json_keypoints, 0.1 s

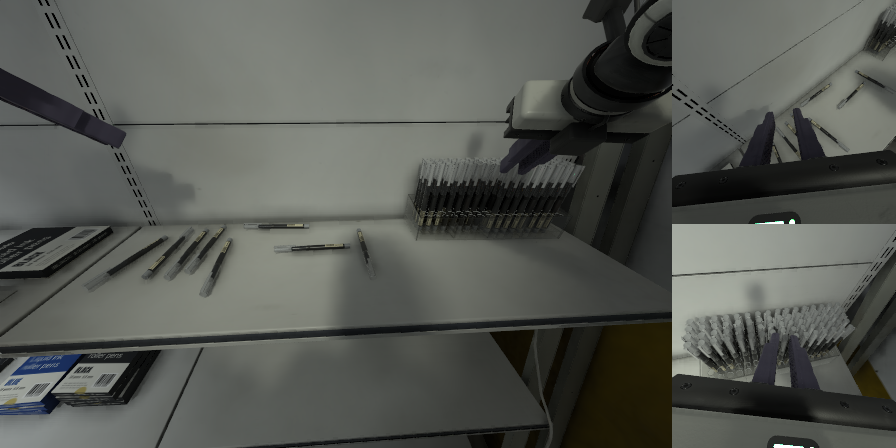R 609 -197 1253, 76 -8 -65, -10 -100 1, 16. L 405 405 1314, 70 -23 -67, -31 -95 0, 30. Base. Head 13 31. Camera 158 21 1366, 84 20 -51, 23 -97 0
{"right": {"points": [517.6, -188.0, 1330.4, 610.5, -179.3, 1252.8, 607.1, -215.6, 1253.1]}, "left": {"points": [320.7, 433.0, 1394.1, 397.6, 381.6, 1313.7, 413.0, 428.9, 1313.5]}, "base": [0.0, 0.0, 0.000], "head": [0.230, 0.540]}

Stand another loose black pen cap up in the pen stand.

{"right": {"points": [517.6, -188.3, 1330.3, 610.9, -175.5, 1252.7, 606.7, -219.8, 1253.1]}, "base": [-0.1, -0.1, 0.000]}
